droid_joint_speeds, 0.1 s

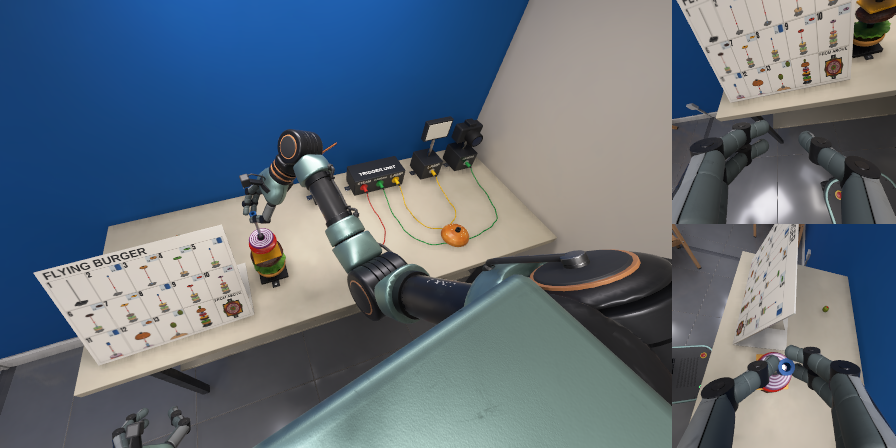R joints 32 -4 82 31 -97 10, 620 -82 1154, 22 56 -80, 97 -7 22, 8, tips 0 -13 145, 12 9 146, -12 15 146. L joints -51 2 135 0 -37 69, 321 240 1046, 73 0 -69, -26 -93 -27, 32, tips 0 25 146, 12 -24 147, -12 -24 147. Torso joints 945. Base. Head -30 52. Camera 117 -37 1700, 53 -31 -79, -50 -87 0

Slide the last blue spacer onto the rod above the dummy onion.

[-0.01, 0.01, 0.01, 0.01, 0.00, 0.00, 1.00, 0.000, 0.000, 0.000, 0.000, 0.000, 0.000, 0.000, 0.000, 0.000, 0.00, 0.00, 0.00, 0.00, 0.00, 0.00, 0.75, 0.000, 0.000, 0.000, 0.000, 0.000, 0.000, 0.000, 0.000, 0.000, 0.000, 0.000, 0.000, 0.00, 0.00, 0.00]
